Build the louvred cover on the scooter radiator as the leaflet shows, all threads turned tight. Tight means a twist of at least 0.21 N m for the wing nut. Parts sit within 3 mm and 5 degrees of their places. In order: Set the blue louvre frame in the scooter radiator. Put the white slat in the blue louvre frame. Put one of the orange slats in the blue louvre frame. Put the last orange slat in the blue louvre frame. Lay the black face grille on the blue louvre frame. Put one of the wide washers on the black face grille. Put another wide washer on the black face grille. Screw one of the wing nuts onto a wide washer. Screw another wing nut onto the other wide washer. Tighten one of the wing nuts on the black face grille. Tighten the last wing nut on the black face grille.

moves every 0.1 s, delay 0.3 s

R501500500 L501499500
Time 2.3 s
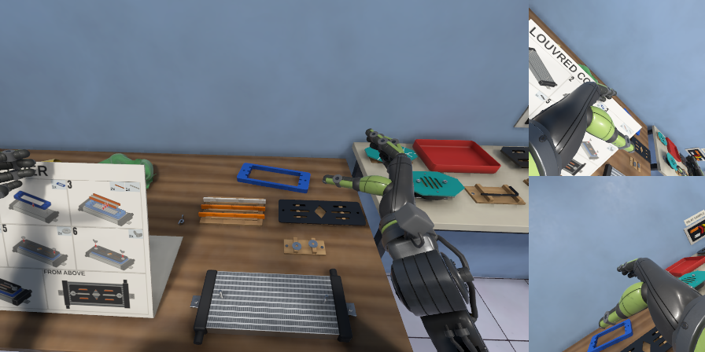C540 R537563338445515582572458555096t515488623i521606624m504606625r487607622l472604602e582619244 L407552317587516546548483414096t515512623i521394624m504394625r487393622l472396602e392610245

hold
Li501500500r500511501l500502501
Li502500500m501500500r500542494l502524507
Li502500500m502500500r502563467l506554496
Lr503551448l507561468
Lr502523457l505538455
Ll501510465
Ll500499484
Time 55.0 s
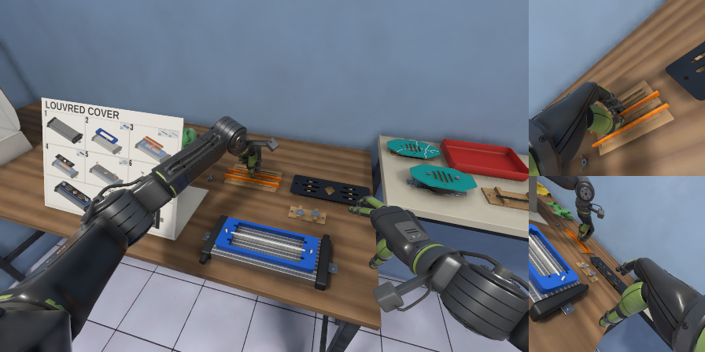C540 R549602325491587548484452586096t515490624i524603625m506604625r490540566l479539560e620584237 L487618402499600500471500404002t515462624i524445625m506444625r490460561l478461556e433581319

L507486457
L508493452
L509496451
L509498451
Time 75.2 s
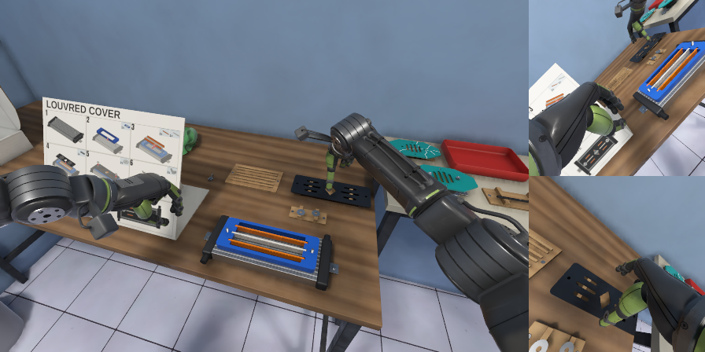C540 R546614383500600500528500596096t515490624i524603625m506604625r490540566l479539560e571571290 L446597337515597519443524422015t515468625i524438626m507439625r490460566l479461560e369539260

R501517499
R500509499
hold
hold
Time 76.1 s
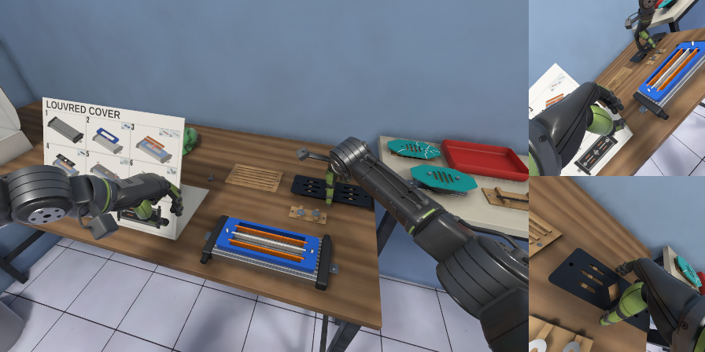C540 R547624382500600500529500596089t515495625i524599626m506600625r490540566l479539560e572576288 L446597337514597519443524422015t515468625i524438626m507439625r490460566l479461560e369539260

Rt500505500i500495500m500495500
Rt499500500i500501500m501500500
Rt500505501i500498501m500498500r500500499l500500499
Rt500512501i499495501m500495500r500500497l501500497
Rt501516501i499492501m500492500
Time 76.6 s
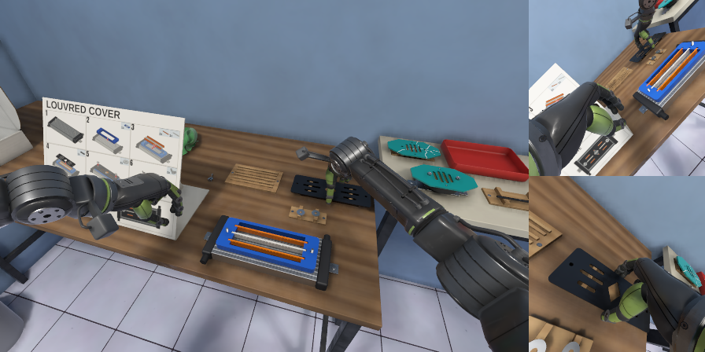C540 R547624382500600500529500596081t515499624i524595625m506595625r490540566l479539560e572576288 L446597337514597519443524422015t515468625i524438626m507439625r490460566l479461560e369539260

Rr500500497l501501497
Rr500500497l501500498
Rl500500498
Rr500500497l500500498
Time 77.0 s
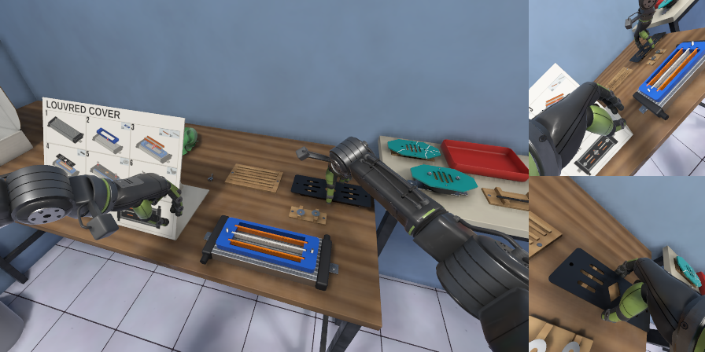C540 R547624382500600500529500596079t515500625i524595626m506595625r490540563l479539557e572576288 L446597337514597519443524422015t515468625i524438626m507439625r490460566l479461560e369539260

hold
R501497498r500501497l500501498
R500488498
R499476497
R491468489r500501498l500501498
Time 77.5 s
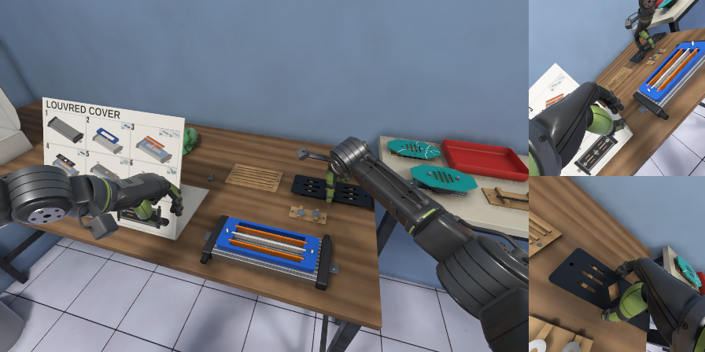C540 R547624382500600500529500596079t515500625i524595626m506595625r490540559l479540554e572576288 L446597337514597519443524422015t515468625i524438626m507439625r490460566l479461560e369539260

R481469479
R471476470e508497498
R466486464m499493500r499501499
R463494461500499500500
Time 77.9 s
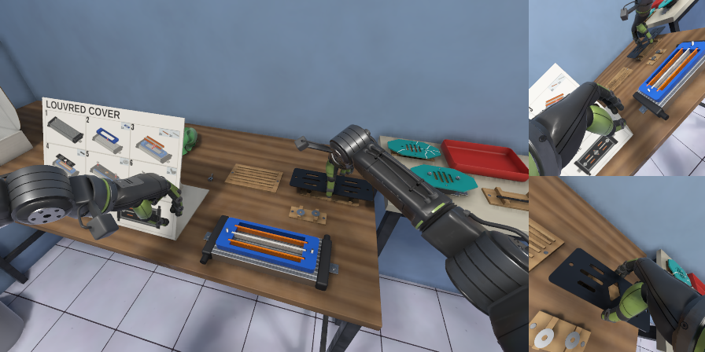C540 R543612378500600500529500596079t515500625i524595626m506595625r490541557l478541551e575573288 L446597337514597519443524422015t515468625i524438626m507439625r490460566l479461560e369539260

R462498461
R461500460
R461501460
R462501461e486506502
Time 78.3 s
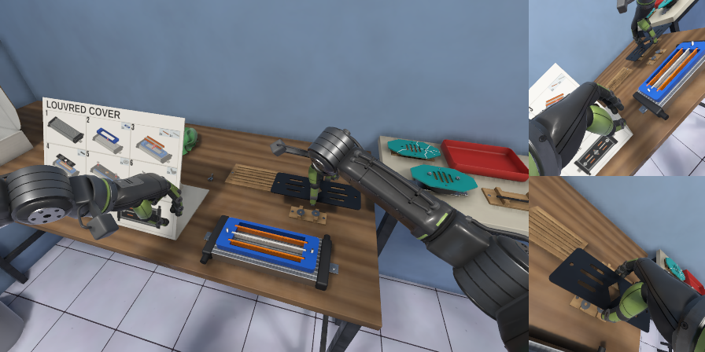C540 R527608363500600501528499596079t515500625i524595626m506595625r490542556l478542551e576576287 L446597337514597519443524422015t515468625i524438626m507439625r490460566l479461560e369539261

R463500462e483504503
R463499463e481502504
R467499466e483495506
R476499474e489487507
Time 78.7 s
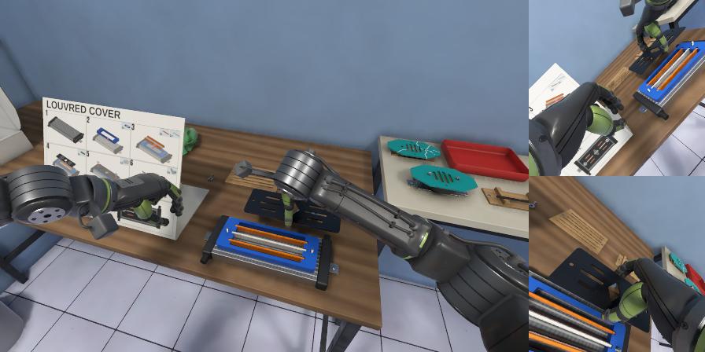C540 R510609346500600501528499596079t515500625i523595626m506595625r490542556l478542551e570579287 L446597337514597519443524422015t515468625i524438626m507439625r490460566l479461560e369540261

R485499483e494485506
R493499491499499501500
hold
hold
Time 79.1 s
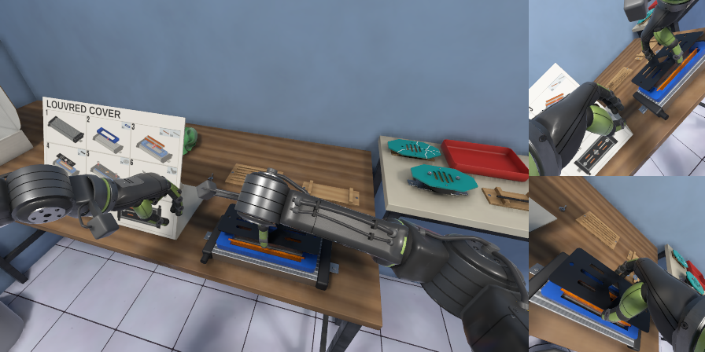C540 R499609335500600501528499596079t515500625i523595626m506595625r490542556l478542551e565575290 L446597337515597519443524422015t515468625i524438626m507439625r490460566l479461560e369540261

Rt499514501i501493501r500501500
hold
hold
R501503497500500499500e499497501
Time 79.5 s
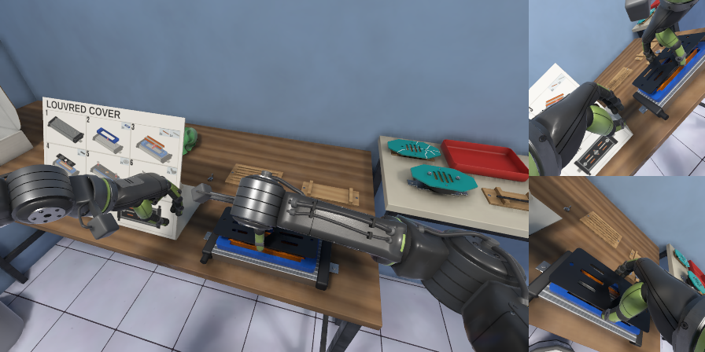C540 R499609335499600500527500596079t515500625i524595626m506595625r490542556l478542551e565575290 L446597337514597519443524422015t515468625i524438626m507439625r490460566l479461560e369540261

R502506495500501499500e501496501
R503506495500501499500e502496501
R503506496e502495501
R502503497t501514501
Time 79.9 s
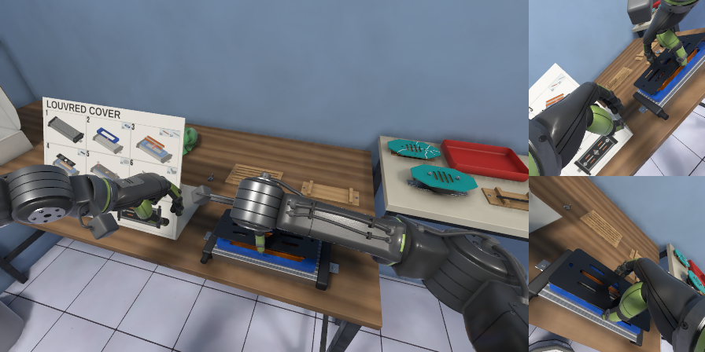C540 R499610334500600500528500596079t514500625i525594626m506595625r490543556l478542551e566574290 L446597337514597519443524422015t515468625i524438626m507439625r490460566l479461560e369540261

hold
hold
hold
hold
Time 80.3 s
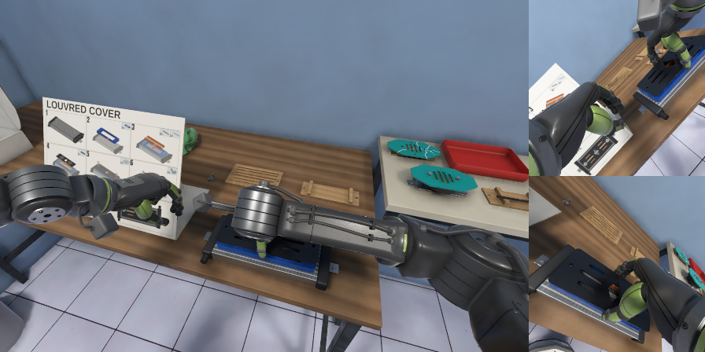C540 R499612333501600500528500596079t515500625i525594626m506595625r490543556l478542551e567573290 L446597337514597519443524422015t515468625i524438626m507439625r490460566l479461560e369540261

R501499499500501500500
hold
R500499499501501501500t502514501i499493501
hold
R500500499
R501501499
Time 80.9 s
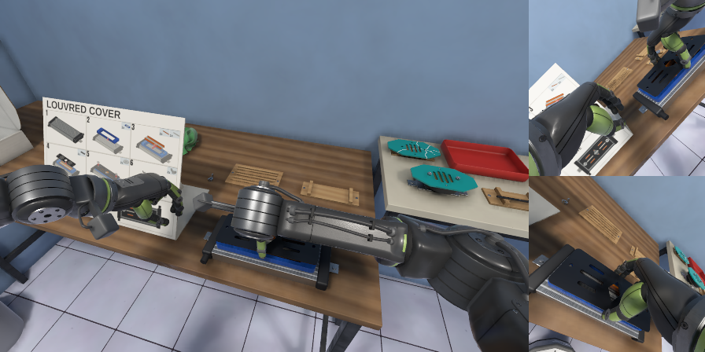C540 R500612333501600500529500596079t515500625i525594626m506595625r490543556l478542551e566573290 L446597337514597519443524422015t515468625i524438626m507439625r490460566l479461560e369540261

R501502499
R501503499
R501504499
R501505499
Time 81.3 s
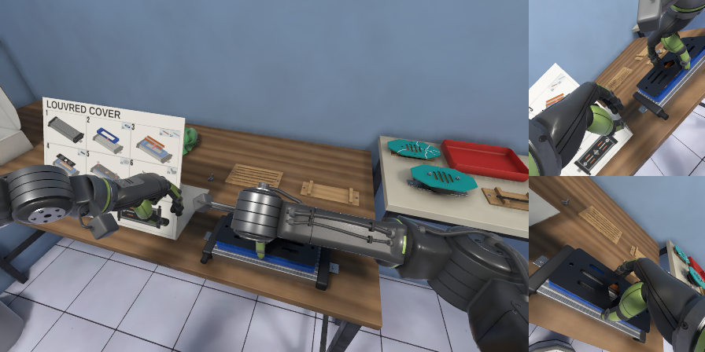C540 R499613333500600500530500595079t516500625i524595626m506595625r490543556l478542551e567574290 L446597337514597519443524422015t515468625i524438626m507439625r490460566l479461560e369540261

R501505499
R500504499
hold
hold
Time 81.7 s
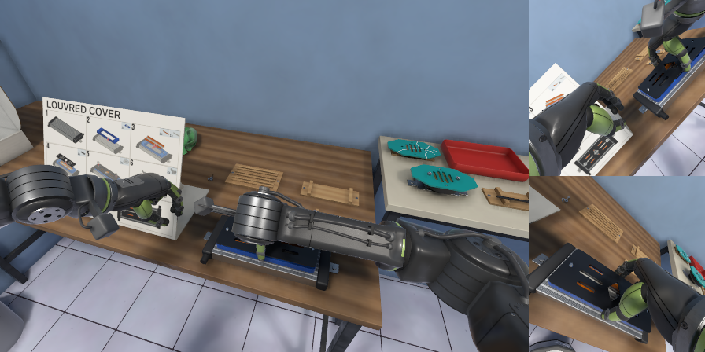C540 R499615333500600500530500595079t516500625i524595626m506595625r490543556l478542551e567575290 L446597337514597519443524422015t515468625i524438626m507439625r490460566l479461560e369540261

hold
Rt500507500i500496500m500496500
Rt500499500i500499500m500499500
Rt500498500i500502500m500502500 L501499499
Rt500496500i500501501m500504500
Rt500494500i500507500m500508500r500499502l500499501
R501499499t500494499i500507499r500499504l501497503
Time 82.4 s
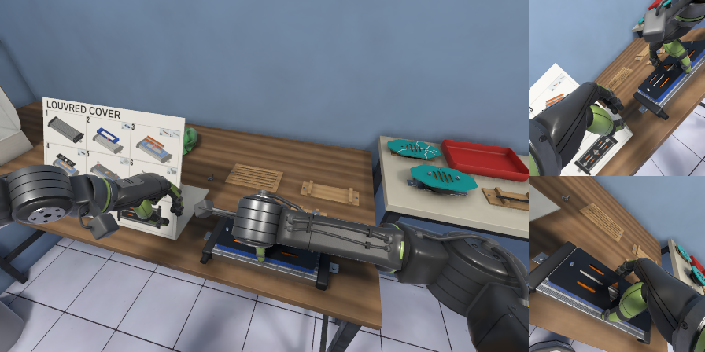C540 R499616333500600501530499595081t515499625i524595626m506595625r490543556l478542551e566575290 L446597337514597519443524422015t515468625i524438626m507439625r490460566l479461560e369540261

Rt500496499i500504499l501498505
Rr500499506l501499503
Rm501500500l500500502
Rt500499500i500501500r500499505l500501503
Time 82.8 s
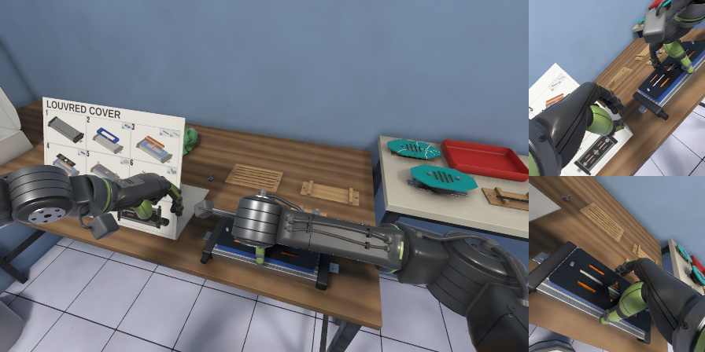C540 R499616333500600500530500595096t515492624i524603625m506603625r490542559l478539553e567575290 L446597337514597519443524422015t515468625i524438626m507439625r490460566l479461560e369540261

Rr500500502
Rr500500502l500500503
hold
R501495499
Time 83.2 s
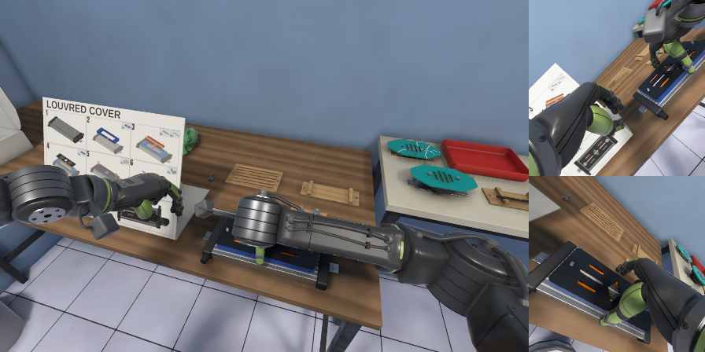C540 R499616333500600500530500595096t515491624i524603625m507603625r490540565l478539557e567575290 L446597337514597519443524422015t515468625i524438626m507439625r490460566l479461560e369540261

R501489499l501500501
R501485499
R500485499e499486504
R500489499e498486504
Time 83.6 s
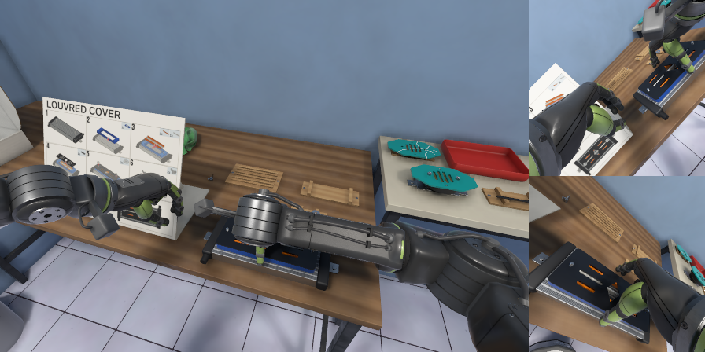C540 R499614333500600500530500595096t515491624i524603625m507603625r490541566l478539559e567574290 L446597337514597519443524422015t515468625i524438626m507439625r490460566l479461560e369540261

hold
hold
hold
Lt500501500i500498500
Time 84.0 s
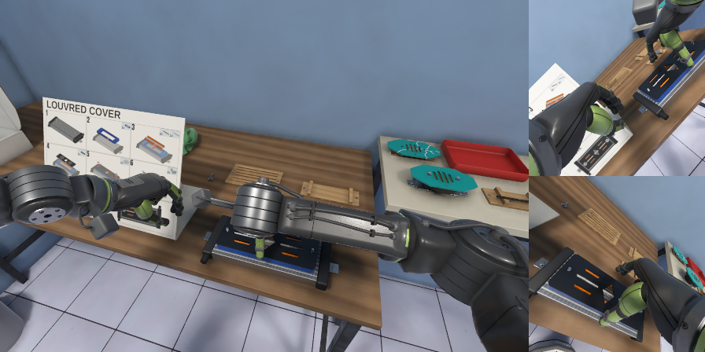C540 R499610333500600500530500595096t515491624i524603625m507603625r490541566l479539560e567570291 L446597337514597519443524422015t515468625i524438626m507439625r490460566l479461560e369540261

Lt499510502i499487503m499507494
Lt500525502i497472502m498518476
Lt500537499i494464498m499517461
Lt501534496i495470495m500510463
Li494483496m501500475
Lt500509498m501499488
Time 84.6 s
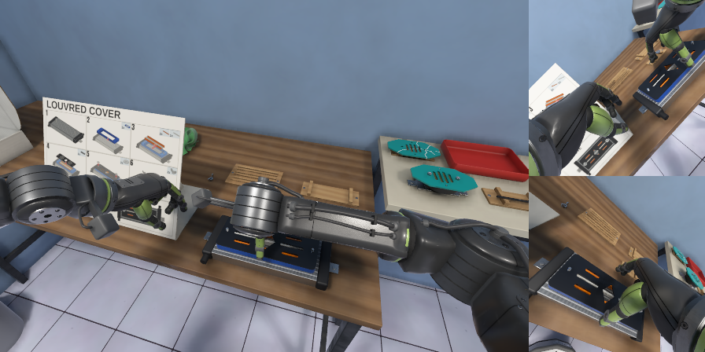C540 R499610333500600500530500595096t515491624i524603625m507603625r490541566l479539560e567570291 L446597337514597519443524422042t515491627i521412628m505456601r490460566l479461560e369540261

hold
hold
Ri499500500m500499500 Lm500500499
Rt500499500i497501500m499485499
